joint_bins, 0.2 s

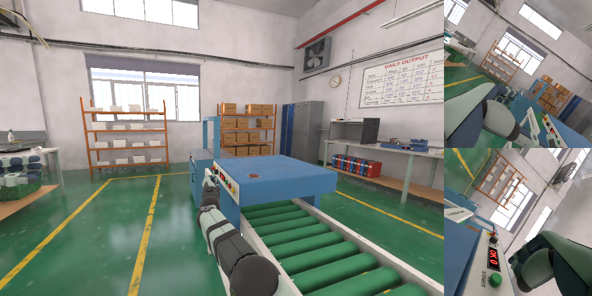R joints 112 -13 -4 30 27 12 -57, 827 -208 990, 64 -76 -10, 73 57 38, 0, tips 18 37 68, 14 40 105, 5 36 63, -8 34 55. L joints 144 67 95 111 51 5 30, 480 201 1188, 49 -87 -4, -87 -49 -8, 81, tips 13 10 103, 18 -89 104, 3 -89 105, -11 -90 102. Torso joints 477. Camera 143 -25 1268, 94 -28 -17, -29 -96 0

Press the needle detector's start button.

129 130 128 132 126 130 129 0 128 128 128 128 128 128 128 128 128 128 128 128 128 128 128 128 128 128 128 255 128 128 128 128 128 128 128 128 128 128 128 128 128
